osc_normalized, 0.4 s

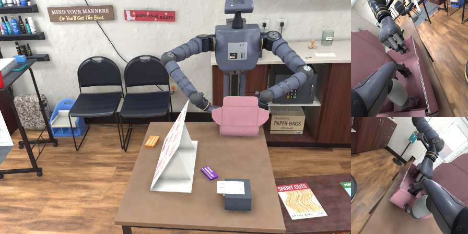R 511 -112 838, 1 23 -97, 4 97 23, 16, tips 15 33 123, 23 64 125, 6 64 124, -10 42 58, -22 41 53. L 524 33 817, 0 0 -100, -21 98 0, 61, tips 15 -10 124, 23 -86 125, 6 -86 124, -10 -40 64, -22 -40 59. Base. Camera 2164 -159 1828, -86 -12 -49, -10 99 -6

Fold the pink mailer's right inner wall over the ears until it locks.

[-0.002, -0.019, 0.003, -0.052, 0.000, 0.006, 0.99, 0.006, 0.029, -0.013, -0.004, -0.025, -0.008, 0.002, -0.026, -0.008, 0.000, 0.000, 0.000, 0.000, 0.000, 0.000, 0.000, 0.000, 0.000, 0.000, 0.000, 0.000, -0.33, 0.000, 0.000, 0.000, 0.000, 0.000, 0.000, 0.000, 0.000, 0.000, 0.000, 0.000, 0.000, 0.000, 0.000, 0.000, 0.000, 0.000, 0.001]
